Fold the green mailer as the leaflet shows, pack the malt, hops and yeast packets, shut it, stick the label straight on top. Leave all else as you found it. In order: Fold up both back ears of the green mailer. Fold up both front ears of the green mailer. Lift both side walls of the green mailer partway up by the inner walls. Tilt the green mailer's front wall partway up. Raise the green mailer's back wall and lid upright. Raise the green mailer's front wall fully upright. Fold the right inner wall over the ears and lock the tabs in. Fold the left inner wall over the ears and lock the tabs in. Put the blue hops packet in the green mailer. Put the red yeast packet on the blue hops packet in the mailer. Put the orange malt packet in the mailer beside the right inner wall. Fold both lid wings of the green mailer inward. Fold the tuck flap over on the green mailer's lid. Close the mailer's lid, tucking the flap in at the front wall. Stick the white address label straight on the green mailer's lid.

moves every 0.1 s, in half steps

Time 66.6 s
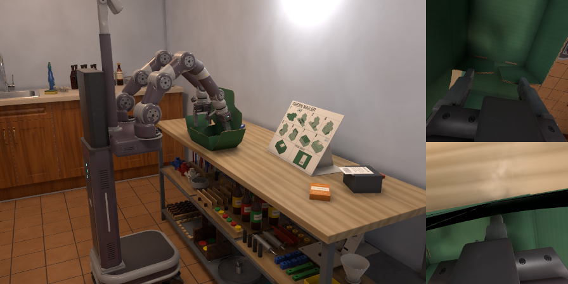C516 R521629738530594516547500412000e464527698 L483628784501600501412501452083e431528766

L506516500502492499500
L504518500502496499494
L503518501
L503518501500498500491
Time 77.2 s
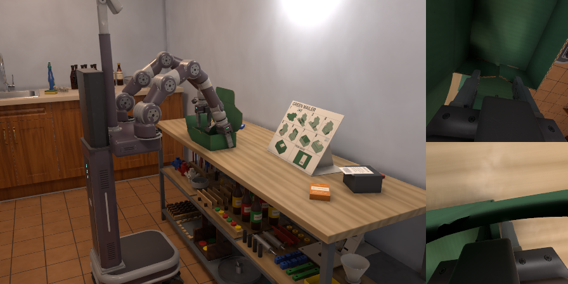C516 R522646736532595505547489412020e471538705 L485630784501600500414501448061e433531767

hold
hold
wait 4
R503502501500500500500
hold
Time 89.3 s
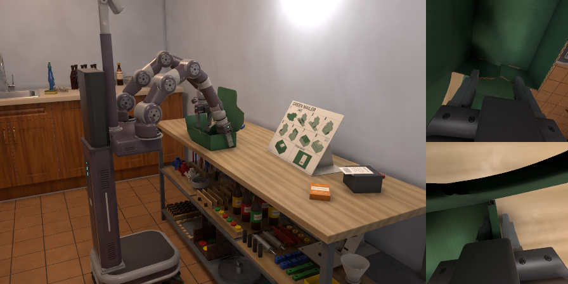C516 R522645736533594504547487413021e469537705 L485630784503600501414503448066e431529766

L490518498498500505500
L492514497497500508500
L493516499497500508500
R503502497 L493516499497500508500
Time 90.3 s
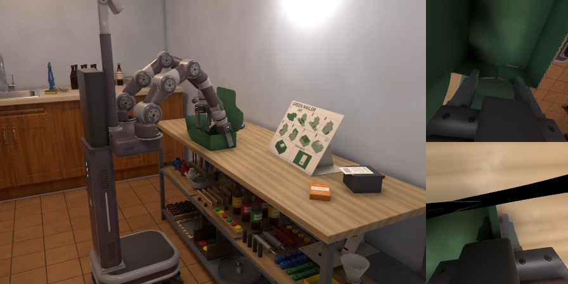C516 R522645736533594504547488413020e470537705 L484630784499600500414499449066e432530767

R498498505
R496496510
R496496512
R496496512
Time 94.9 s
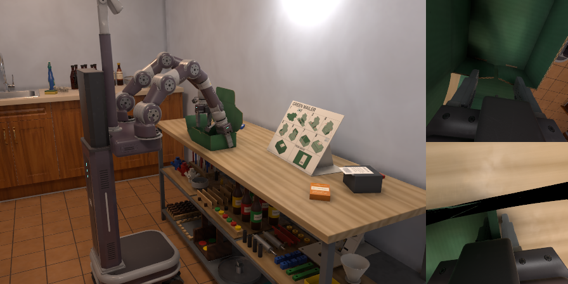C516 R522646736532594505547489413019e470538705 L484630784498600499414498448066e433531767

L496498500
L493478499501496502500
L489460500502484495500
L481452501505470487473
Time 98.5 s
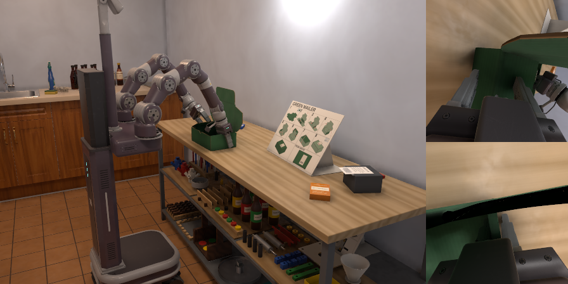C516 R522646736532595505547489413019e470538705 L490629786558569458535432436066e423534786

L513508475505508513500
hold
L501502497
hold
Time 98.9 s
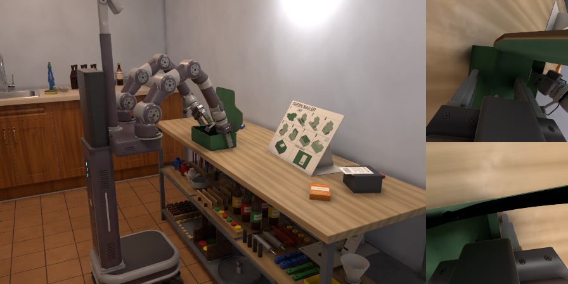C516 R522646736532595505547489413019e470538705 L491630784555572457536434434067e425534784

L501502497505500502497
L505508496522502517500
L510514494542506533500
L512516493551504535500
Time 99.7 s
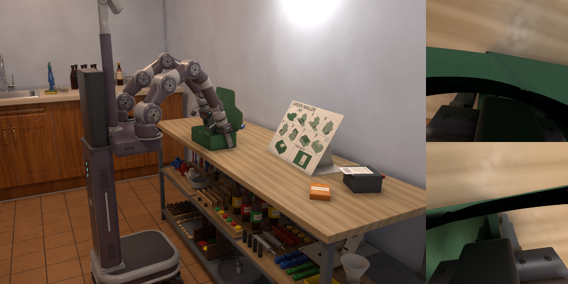C516 R522646736531595505547489413019e470538705 L495637784521597509547498412061e434532766

L501540513540498507493
L495538515529500501500
L495534513516502498491
L495520513
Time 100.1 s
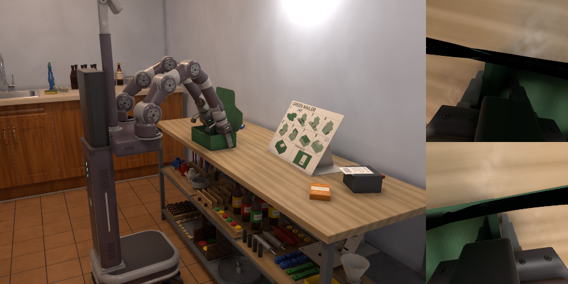C516 R522646736531595505547489413019e470538705 L494644787521594526546514412047e438536762

L493512509502498499482
L494504511502498499500
L496504510503500503490
L496504510505498502490
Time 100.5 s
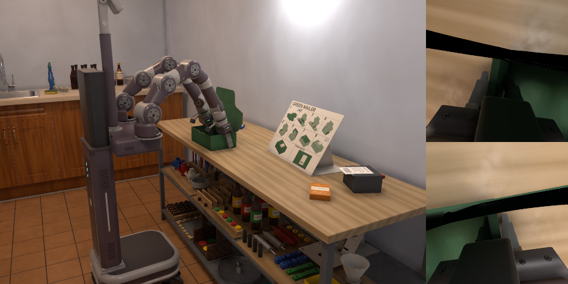C516 R522646736531595505547489413019e470538705 L493644788522594525546512412030e438536764

L496504510505498502490
L497504508506500504490
L498504505506500504490
L500504504505498502490
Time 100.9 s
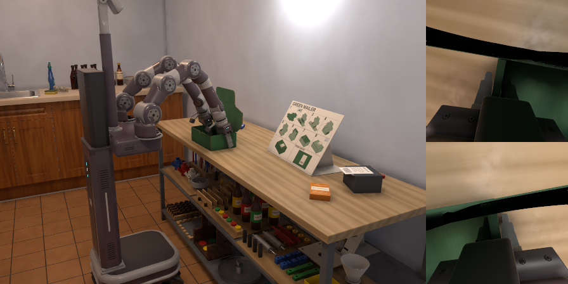C516 R522646736531595505547489413019e470538705 L492644790522594525546512412019e437536764

L501504502505498502490
L502504499505500502491
L501504502506500504491
L501504502506498504491
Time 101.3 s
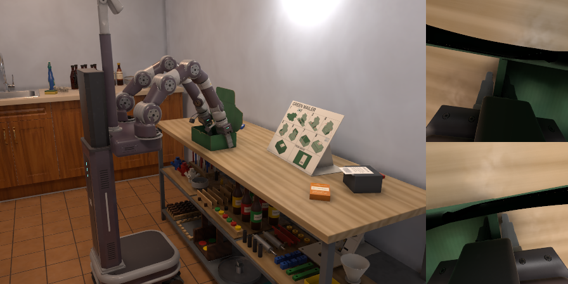C516 R522646736531595505547489413019e470538705 L492644790523594524546511412017e437536764

L501506502
L501510502
L501516502
L501522502
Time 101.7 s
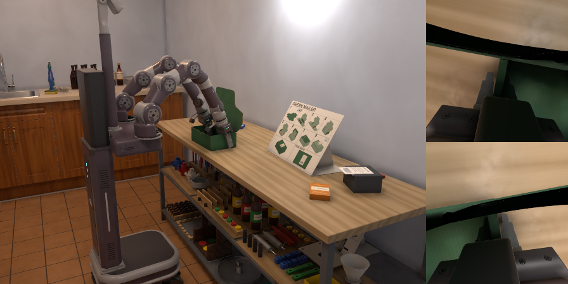C516 R522646736531595505547489413019e470538705 L492644789524594523547510412017e437536765

L501526502
L501530502
L501532502
L501528502
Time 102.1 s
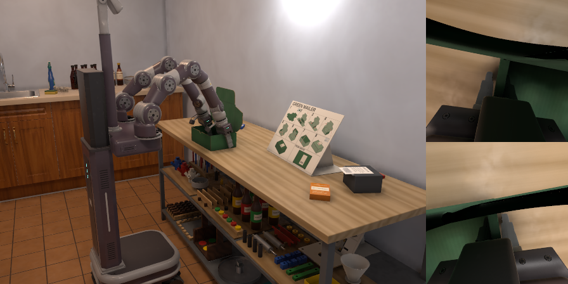C516 R522646735531595505547489413019e471538705 L492646790524594523547509412018e438537765

hold
hold
R503506497498500496490 L500510500506500504500
R500498500500500500531 L500500500503500501533
R500496500 L500496500
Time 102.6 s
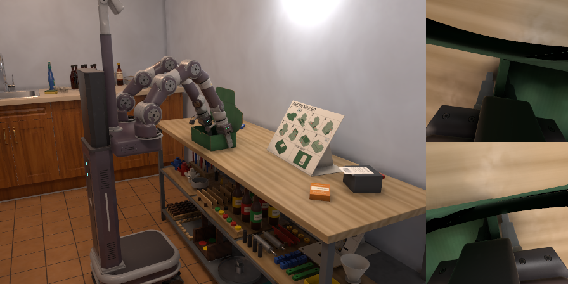C516 R522646736529595506547491412035e470537704 L492646789525594522547508412024e437536765

R502496499 L501496502505500502500
R499498498498498496500 L501498502
hold
hold
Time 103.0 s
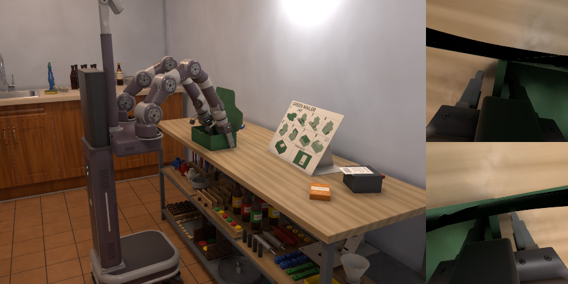C516 R522646735531595505547489413050e470537704 L493646789524594524547510412050e437536765

hold
hold
hold
hold
R497500499 L497500499
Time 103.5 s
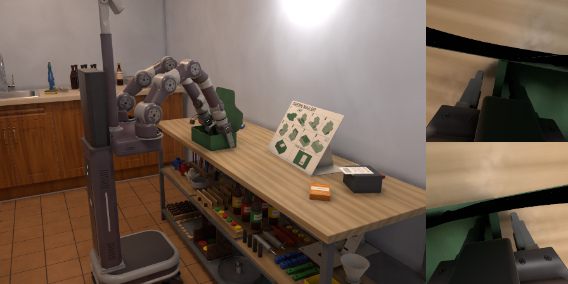C516 R522646735531595505548489413050e470537705 L492646790524594524547510412050e437536765

hold
hold
hold
R499496498 L497496499
R499486498e503488501 L497486499e504486500
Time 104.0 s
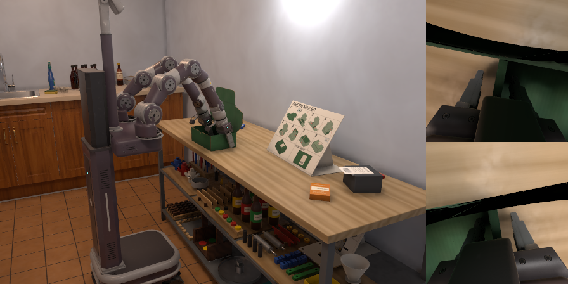C516 R522645735531595505548489413050e469537704 L492645790524594524547510412050e437536765

R499472498e503474503 L497472499e505472502
R497460499e503462503 L497460499e504462500
R497450499e501454502 L497452499e503454501
R498440501e497448499 L497442499e497448499
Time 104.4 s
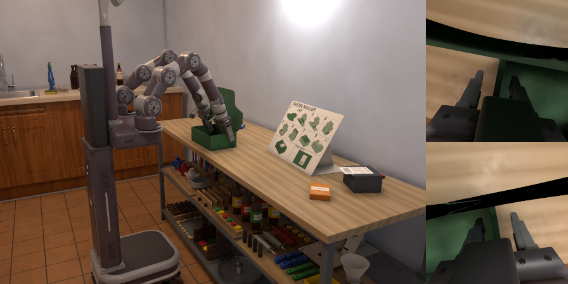C516 R522635735531595505548489413050e469528704 L492635790524594524547510412050e437527765

R498446501e497454499 L497446499e497454499
R497456499e501462502 L499456498e500460500
R499460498e503462503 L499460498e503464501
R499460498e503464503 L498460501e503462501
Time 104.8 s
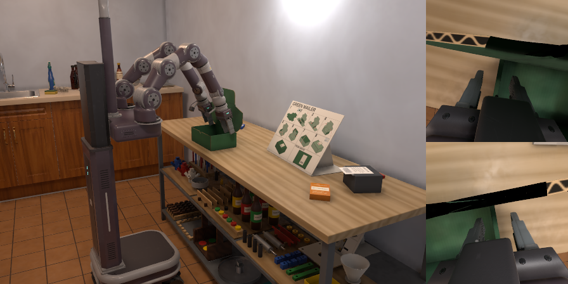C516 R522625735531595505548489413050e469518704 L492625789524594524547510412050e437517764

R500458500e501462502 L498458501e503460501
R497458499e503462503 L497460499e503462501
R497458499e503460501 L499458498e503462501
R497464499e503466503 L497464499e504466500
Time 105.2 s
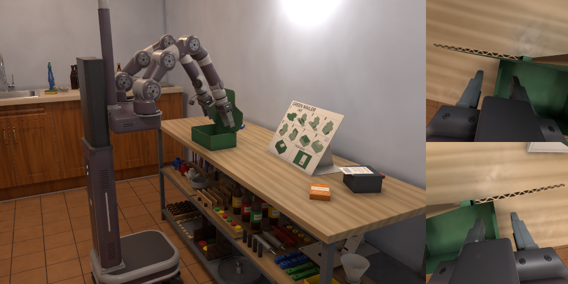C516 R522616735531595505548489413050e469509704 L492616790524594524547510412050e437508765

R498476501e506476504 L497476499e507474501
R498490501
hold
hold
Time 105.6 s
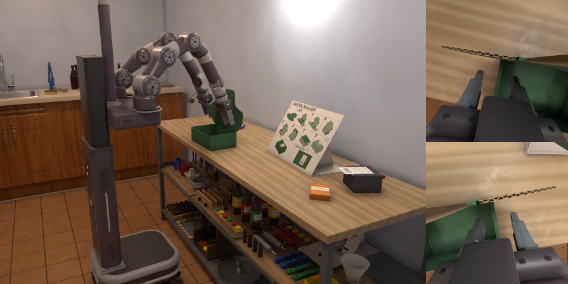C516 R522614735531595505548489413050e470505705 L492614790524594524547510412050e438504765

L497494499
hold
R495498493 L491498499
R478496468499500507500 L460498502494500507500
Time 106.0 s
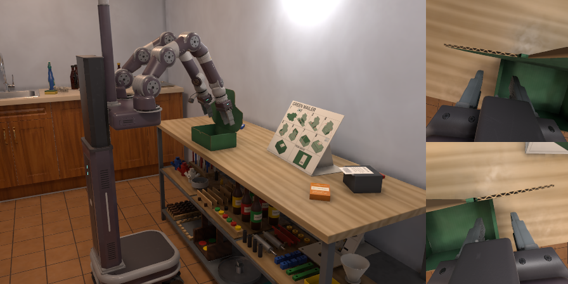C516 R521614734530595505548489413050e469505704 L491614790523594523547510412050e437504765

R459492443497500514500 L424494503489498511500
R450490432498502516500 L408494503488498512500
R447492429498502516500 L406494502488498512500
R449494428496500517500 L406494502486498514500
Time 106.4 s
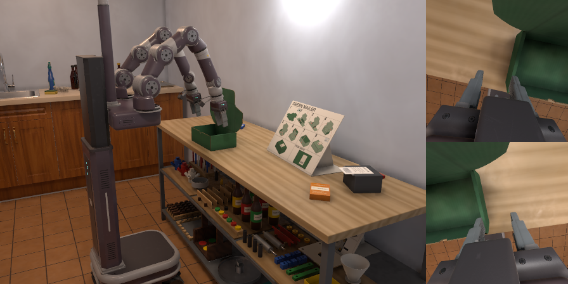C516 R510613719519598503548493413050e468498697 L471613790515598515548506412050e430497769

R451496429496500517500 L406496504486500514500
R450494432497502519500 L407496506488500514500
R449492430497502519500 L406496504488498514500
R449492430496500517500 L406494504486498514500
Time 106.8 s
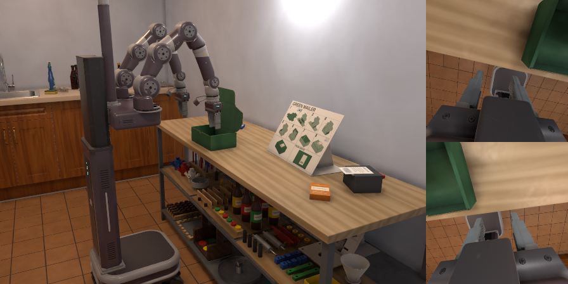C516 R500612704506600501548498412050e467494689 L451612792505600505548502412050e422492773

R451494434496500517500 L413494504488498514500
R470496458 L444496501492500508500
R490498487 L480498499497500503500
hold
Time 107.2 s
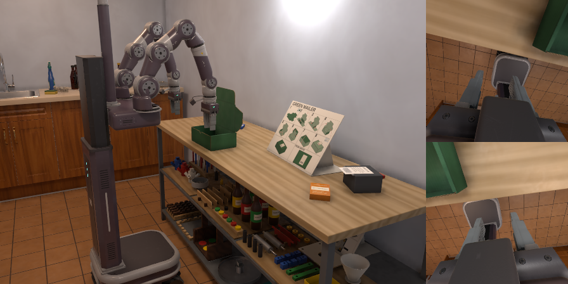C516 R495611697501600500548499412050e466492684 L441612792501600500548500412050e417490776

hold
B500500499
B500503492
B501509479
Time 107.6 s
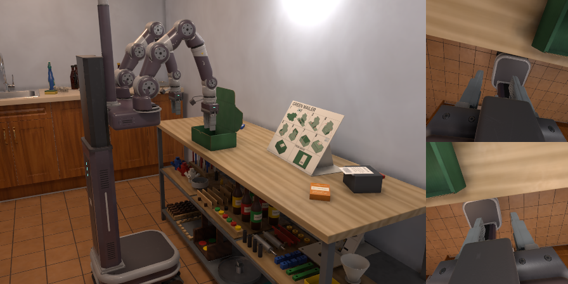C516 R495611695501600500547499412050e465492684 L443612791500600500547500412050e418490776

B501515465
B502520452
B503524441
B503527435
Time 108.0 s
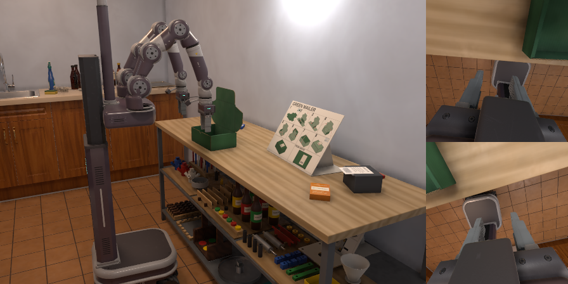C516 R489611688500600499532499405050e459492681 L453612791500600500532500405050e426491779

B503528432
B504528431
B504527433
B503524440
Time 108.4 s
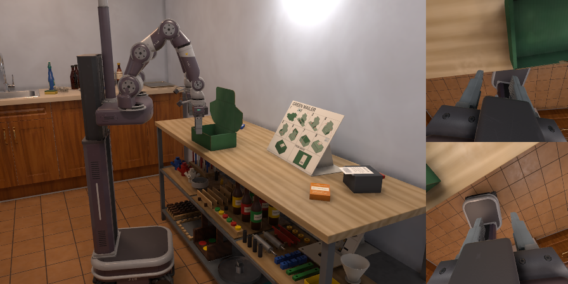C516 R480611678500600499512499401050e450492678 L467612787500600500512500401050e437491781

B502520449
B501516461
B501510475
B500504489
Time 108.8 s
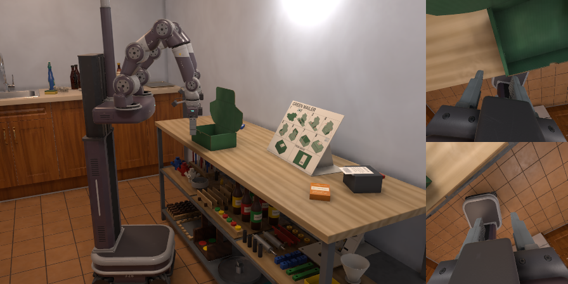C516 R475611674500600499501499400050e444492677 L473612783500600500501500400050e444491780

B498502493
B496505484
B492509471
B489512460
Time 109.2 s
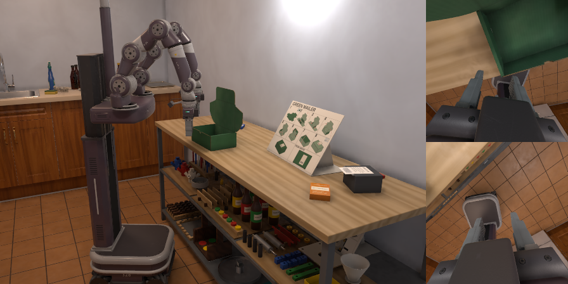C516 R469611670500600499495499400050e439491676 L474612779500600500494500400050e445490779

B486515449
B484518440
B483521434
B482522429
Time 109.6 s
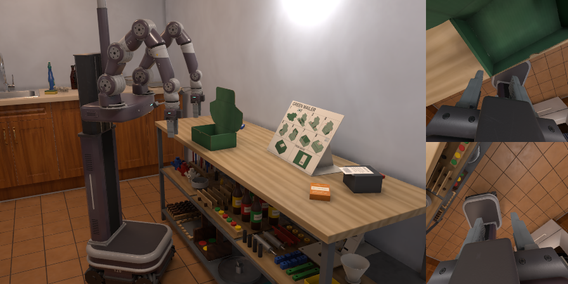C516 R449611663500600499476499403050e422492675 L475612769500600500475500403050e446490775

B481522426
B481522427
B481522429
B482521433
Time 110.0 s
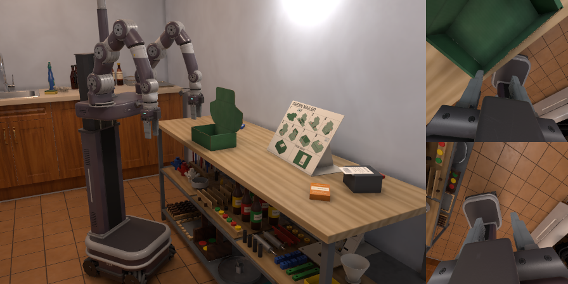C516 R425611660500600499454499411050e401492677 L474612758500600500454500411050e447491769

B484519439
B486516447
B489513458
B492509468
